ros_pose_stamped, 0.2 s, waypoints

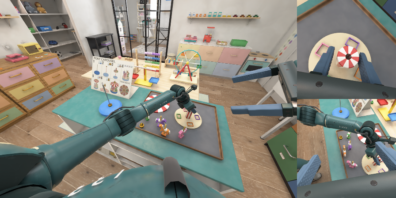R 364 -179 398, 35 73 -58, 94 -29 20, 110. L 590 -171 101, 28 -58 -77, -90 -43 0, 48. Base. Camera 112 16 559, 74 14 -66, 19 -98 0
right_pose: {position: {x: 0.3644, y: -0.1786, z: 0.3985}, orientation: {x: -0.690, y: -0.563, z: -0.413, w: 0.193}}
right_gripper: {position: 0.1100}
left_pose: {position: {x: 0.5903, y: -0.1708, z: 0.1012}, orientation: {x: 0.796, y: -0.500, z: 0.288, w: 0.182}}
left_gripper: {position: 0.0475}
base: {forward: 0.0000, left: 0.0000, turn_left: 0.000}

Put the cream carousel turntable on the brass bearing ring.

right_pose: {position: {x: 0.3643, y: -0.1784, z: 0.3985}, orientation: {x: -0.690, y: -0.563, z: -0.413, w: 0.193}}
left_pose: {position: {x: 0.5906, y: -0.1728, z: 0.0972}, orientation: {x: 0.796, y: -0.499, z: 0.289, w: 0.181}}
